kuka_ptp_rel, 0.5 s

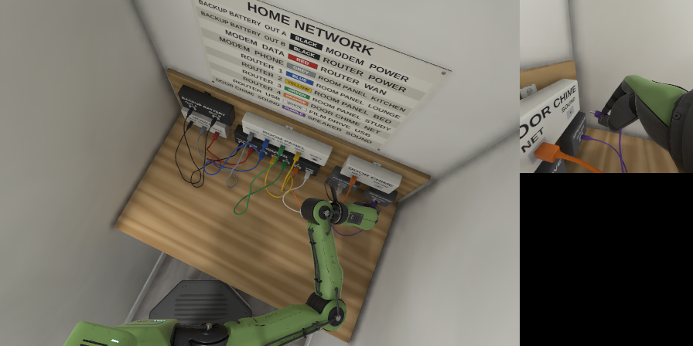R joints 21 64 102 -112 108, 442 -633 1008, 36 -49 -79, -49 -83 29, 0, tips 17 35 124, 16 56 126, 7 45 63, -10 43 56. Torso joints 595. Base. Camera 213 -297 2063, 31 0 -95, -1 -100 -1

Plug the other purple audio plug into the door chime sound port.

PTP_REL {A1 10.44, A2 -5.84, A3 -10.48, A4 1.94, A5 -4.86}
GRIP(0.4)
SET_thumb({thumb_x 1.7, thumb_y 12.4, thumb_z -6.8})
SET_index({index_x 3.0, index_y -12.1, index_z -7.9})
